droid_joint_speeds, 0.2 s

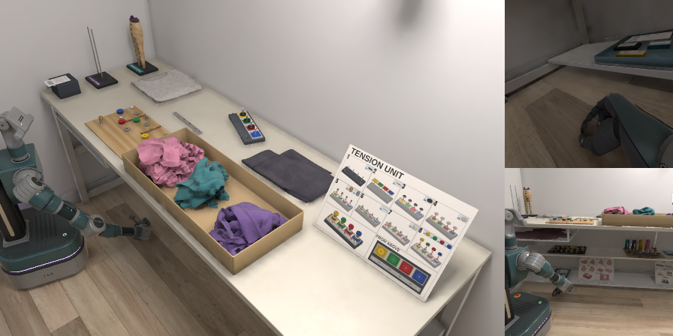R joints 38 14 -66 32 129 -53 -53, 487 30 25, -49 59 -65, 77 64 0, 15, tips 15 26 124, 15 68 125, 6 44 68, -10 41 61, -21 41 54. Torso joints 107. Base. Camera 366 -1907 1827, 33 73 -60, 91 -41 0

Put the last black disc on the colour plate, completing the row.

[0.00, -0.03, 0.01, -0.06, 0.01, -0.02, -0.03, 1.00, 0.000, 0.000, 0.000, 0.000, 0.000, 0.000, 0.000, 0.000, 0.000, 0.000, 0.000, 0.000, 0.000, 0.000, 0.000, 0.000, 0.000, 0.000, 0.00]
